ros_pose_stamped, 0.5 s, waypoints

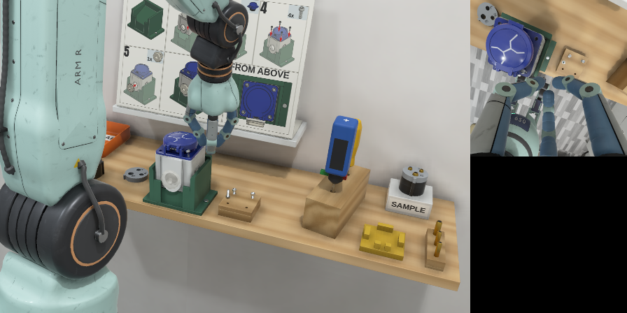R 354 -48 162, 21 9 -97, -13 -98 -12, 13, tips 0 -15 147, 13 7 147, -12 7 146. Base. Camera -482 -350 591, 85 26 -46, 32 -95 6
pose: {position: {x: 0.3541, y: -0.0475, z: 0.1617}, orientation: {x: -0.991, y: 0.072, z: -0.101, w: 0.052}}
gripper: {position: 0.0135}
thumb: {thumb_x: 0.0000, thumb_y: -0.0151, thumb_z: 0.1467}
index: {index_x: 0.0128, index_y: 0.0074, index_z: 0.1465}
middle: {middle_x: -0.0124, middle_y: 0.0071, middle_z: 0.1463}
base: {forward: 0.0000, left: 0.0000, turn_left: 0.000}

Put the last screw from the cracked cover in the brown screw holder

pose: {position: {x: 0.3480, y: -0.0088, z: 0.1596}, orientation: {x: -0.985, y: -0.127, z: -0.095, w: 0.074}}
gripper: {position: 0.0144}
thumb: {thumb_x: 0.0000, thumb_y: -0.0155, thumb_z: 0.1469}
index: {index_x: 0.0132, index_y: 0.0074, index_z: 0.1468}
middle: {middle_x: -0.0130, middle_y: 0.0074, middle_z: 0.1465}
base: {forward: -0.0004, left: 0.0004, turn_left: 0.000}
